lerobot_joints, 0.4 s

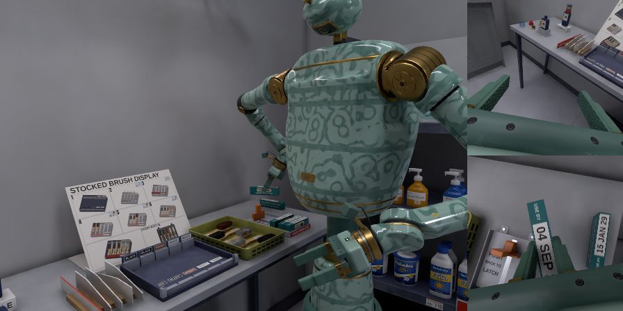R joints -22 84 -106 99 -34 -84 41, -112 -584 949, 35 -38 -86, -73 -68 1, 26. L joints -25 38 -9 114 73 -20 138, 368 238 1004, 76 -50 -41, -58 -81 -8, 110. Torso joints 519. Base. Camera 817 759 1338, -49 -86 -14, -87 50 -3
{"right_j1.pos": -21.5, "right_j2.pos": 84.1, "right_j3.pos": -106.4, "right_j4.pos": 98.8, "right_j5.pos": -33.8, "right_j6.pos": -84.0, "right_j7.pos": 41.1, "right_grip.pos": 23, "left_j1.pos": -24.8, "left_j2.pos": 38.5, "left_j3.pos": -8.7, "left_j4.pos": 114.3, "left_j5.pos": 73.3, "left_j6.pos": -20.0, "left_j7.pos": 138.1, "left_grip.pos": 100, "t1.pos": 519.4, "forward.pos": 0.0, "left.pos": 0.0, "turn_left.pos": 0.0}

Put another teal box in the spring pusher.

{"right_j1.pos": -20.6, "right_j2.pos": 83.2, "right_j3.pos": -107.6, "right_j4.pos": 102.3, "right_j5.pos": -46.4, "right_j6.pos": -88.0, "right_j7.pos": 19.1, "right_grip.pos": 14, "left_j1.pos": -24.8, "left_j2.pos": 38.5, "left_j3.pos": -8.7, "left_j4.pos": 114.3, "left_j5.pos": 73.3, "left_j6.pos": -20.0, "left_j7.pos": 138.1, "left_grip.pos": 100, "t1.pos": 519.4, "forward.pos": 0.1, "left.pos": 0.2, "turn_left.pos": 0.0}
